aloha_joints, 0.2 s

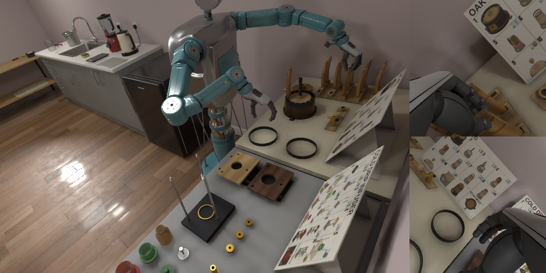R joints 32 65 -34 138 39 -83 57, 412 -271 962, 0 0 -100, 100 0 0, 59, tips 15 10 124, 24 84 125, 6 84 125. L joints 93 30 -103 52 86 -43 17, 689 264 943, -4 1 -100, -98 17 4, 7, tips 15 -35 125, 25 -56 126, 7 -57 126. Torso joints 327. Base. Camera 745 -1104 1575, -51 62 -60, 85 49 -21
[1.619, 0.525, -1.790, 0.909, 1.509, -0.754, 0.297, 0.07, 0.015, -0.035, 0.125, 0.025, -0.056, 0.126, 0.007, -0.057, 0.126, 0.551, 1.127, -0.596, 2.413, 0.672, -1.442, 1.000, 0.62, 0.015, 0.010, 0.124, 0.024, 0.084, 0.125, 0.006, 0.084, 0.125, 0.327, 0.000, 0.000, 0.000]

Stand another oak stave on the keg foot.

[1.621, 0.527, -1.790, 0.913, 1.508, -0.757, 0.299, 0.00, 0.021, -0.078, 0.100, 0.020, -0.036, 0.115, 0.005, -0.038, 0.114, 0.551, 1.128, -0.596, 2.413, 0.672, -1.442, 1.000, 0.62, 0.015, 0.009, 0.124, 0.024, 0.085, 0.125, 0.006, 0.084, 0.125, 0.327, 0.000, 0.000, 0.000]
